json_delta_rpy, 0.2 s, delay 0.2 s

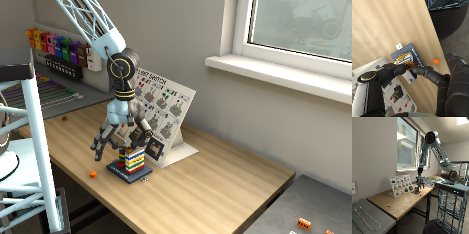R 228 -373 118, 1 -1 -100, 16 99 -1, 13, tips 0 -22 160, 30 94 176, 0 15 161, -30 105 172. Camera -610 -166 636, 83 -37 -43, -39 -92 3

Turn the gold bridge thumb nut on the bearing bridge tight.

{"arm": {"grip": 0.11, "middle": {"middle_x": 0.0, "middle_y": 0.9, "middle_z": 0.0}}}
